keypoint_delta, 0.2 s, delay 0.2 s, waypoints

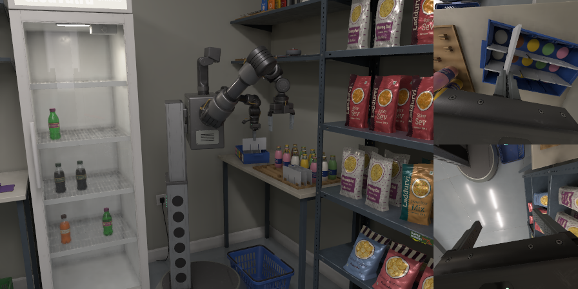R 311 296 1873, -1 100 0, 91 1 42, 110. L 269 524 2817, 0 100 0, -14 0 99, 3. Base. Camera 1499, 0 20 98, 100 2 0

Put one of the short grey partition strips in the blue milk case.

R500500500500500499500500499 L500540499501499496500499505 B500500500
